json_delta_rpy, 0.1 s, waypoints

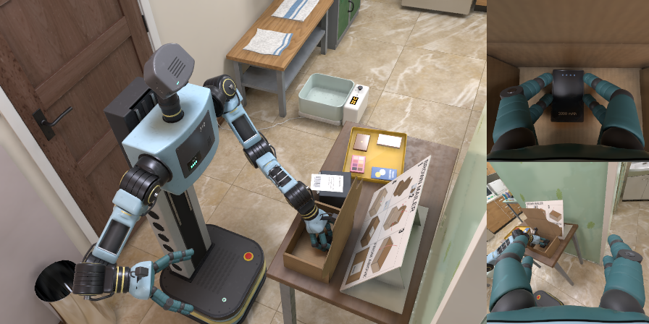R 374 -443 392, 76 53 -37, 47 -85 -24, 112, tips 19 -66 131, 19 66 131, -19 66 131, -19 -66 131. L 575 17 29, 53 0 -85, 0 -100 0, 43, tips 19 29 131, 19 -29 131, -19 -32 131, -19 32 131. Base. Camera 824 -773 1348, -39 55 -74, 88 46 -11

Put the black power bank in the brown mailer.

{"right": {"position": {"x": 0.1, "y": 0.2, "z": 0.0}, "rotation": {"roll": 0.0, "pitch": -0.1, "yaw": 0.0}}, "left": {"position": {"x": 0.1, "y": 0.0, "z": 0.2}, "rotation": {"roll": -0.2, "pitch": -0.1, "yaw": 0.4}, "grip": 0.60, "thumb": {"thumb_x": 0.0, "thumb_y": 15.0, "thumb_z": 0.0}, "index": {"index_x": 0.0, "index_y": -10.2, "index_z": 0.0}, "middle": {"middle_x": 0.0, "middle_y": -10.0, "middle_z": 0.0}, "ring": {"ring_x": 0.0, "ring_y": 10.0, "ring_z": 0.0}}, "base": {"forward": -0.2, "left": 0.5, "turn_left": 0.0}}
